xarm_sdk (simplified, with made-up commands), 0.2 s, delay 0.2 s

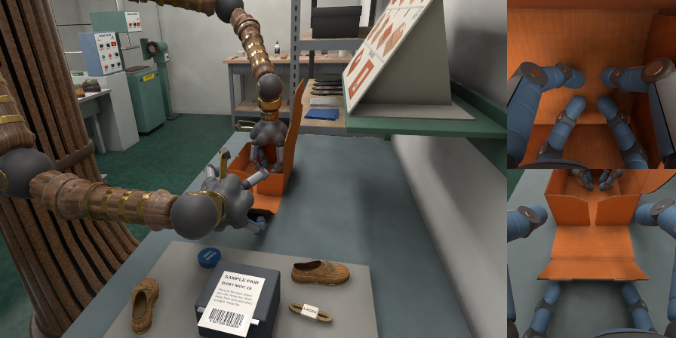R 645 -126 82, 1 91 -41, 70 -30 -65, 139, tips 0 -80 179, 79 0 179, 0 79 179, -79 0 179. L 664 180 18, -1 1 -100, -70 72 2, 34, tips 0 29 176, 25 0 176, 0 -24 176, -25 0 176. Base. Camera 855 -795 500, -22 87 -44, 97 23 -4
right.set_servo_cartesian([645.4, -126.2, 81.7, -122.2, -40.2, 21.3])
right.set_gripper_position(606)
right.move_thumb(0.0, -79.6, 179.1)
right.move_index(79.3, -0.3, 179.0)
right.move_middle(-0.2, 79.3, 178.8)
right.move_ring(-79.4, 0.1, 178.9)
left.set_servo_cartesian([664.1, 180.3, 17.9, 178.9, 0.1, -135.9])
left.set_gripper_position(146)
left.move_thumb(0.0, 28.9, 176.3)
left.move_index(24.7, -0.2, 175.6)
left.move_middle(-0.1, -24.2, 175.5)
left.move_ring(-24.7, -0.4, 175.6)
base.move(0.0, 0.0, 0.0)

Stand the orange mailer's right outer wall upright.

right.set_servo_cartesian([645.8, -92.0, 63.7, -122.7, -40.1, 21.4])
right.set_gripper_position(608)
right.move_thumb(0.0, -79.9, 179.1)
right.move_index(79.7, -0.3, 178.9)
right.move_middle(-0.3, 79.7, 178.8)
right.move_ring(-79.8, 0.1, 178.8)
left.set_servo_cartesian([664.7, 178.4, 9.7, 180.0, 0.0, -136.0])
left.set_gripper_position(133)
left.move_thumb(0.0, 27.4, 176.9)
left.move_index(23.4, -0.3, 175.7)
left.move_middle(-0.1, -23.7, 175.8)
left.move_ring(-23.2, -0.4, 175.6)
base.move(0.1, 0.0, 0.0)
